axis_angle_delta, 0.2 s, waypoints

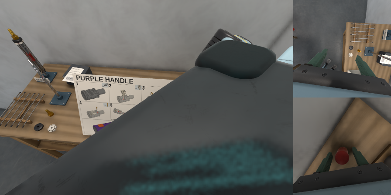R 241 -800 32, 0 -21 -98, -100 -6 1, 62. L 602 263 324, 17 12 -98, 56 -83 0, 90. Base. Head -40 54. Camera 89 -47 658, 45 -38 -81, -64 -77 0

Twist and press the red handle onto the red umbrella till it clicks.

right rotation: 0.00 0.00 -1.00 0.5; gripper: 2.2
left position: 0.0 0.0 0.0
